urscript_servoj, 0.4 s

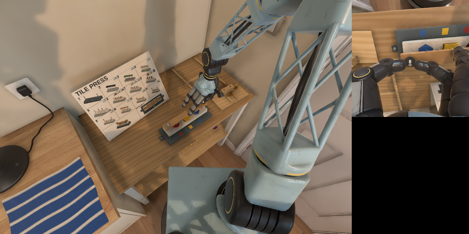R joints 12 29 22 126 -15 31 -100, 558 73 910, -5 4 -100, -51 86 6, 16, tips 0 -21 158, 30 98 176, 0 18 161, -30 98 176. Torso joints 510. Base. Head 1 59. Camera 8 205 1646, 52 1 -85, 2 -100 0
servoj([0.2020, 0.5007, 0.3785, 2.1906, -0.2586, 0.5435, -1.7490])
rq_move(229)
set_thumb([0.000, -0.021, 0.158])
set_index([0.030, 0.098, 0.176])
set_middle([0.000, 0.018, 0.161])
set_ring([-0.030, 0.098, 0.176])
set_torso([0.510])
set_base([0.000, 0.000, 0.0000])
set_head([0.0225, 1.0228])

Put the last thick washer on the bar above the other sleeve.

servoj([0.1965, 0.4998, 0.3741, 2.1925, -0.2626, 0.5390, -1.7426])
rq_move(217)
set_thumb([0.000, -0.024, 0.158])
set_index([0.030, 0.098, 0.175])
set_middle([0.000, 0.022, 0.161])
set_base([0.000, 0.000, 0.0003])
set_head([0.0222, 1.0253])
